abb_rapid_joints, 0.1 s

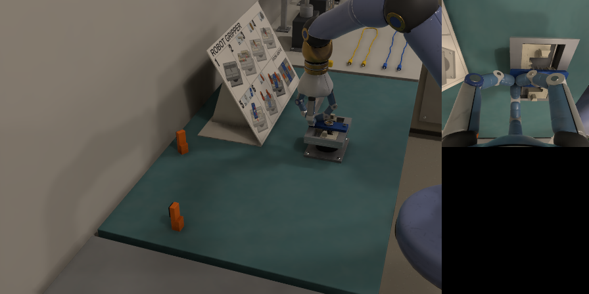R joints -8 34 -46 100 27 58 162, 479 -200 78, -1 -1 -100, -87 49 0, 4, tips 0 -10 133, 9 5 132, -8 5 133. Torso joints 526. Camera 235 1071 817, 32 -78 -54, -94 -35 -4
MoveAbsJ [-8.4,33.9,-45.5,99.7,26.9,58.3,162.3], vmax, fine, tool0;
g_MoveTo 3.8;
Set_thumb [0.0,-10.4,132.9];
Set_index [8.9,4.5,132.4];
Set_middle [-8.1,4.7,132.6];
Set_torso [526.5];

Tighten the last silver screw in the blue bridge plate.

MoveAbsJ [-6.3,32.9,-42.6,99.7,25.3,57.8,151.9], vmax, fine, tool0;
g_MoveTo 5.2;
Set_thumb [0.0,-12.0,132.9];
Set_index [9.9,5.0,132.5];
Set_middle [-9.1,5.2,132.6];
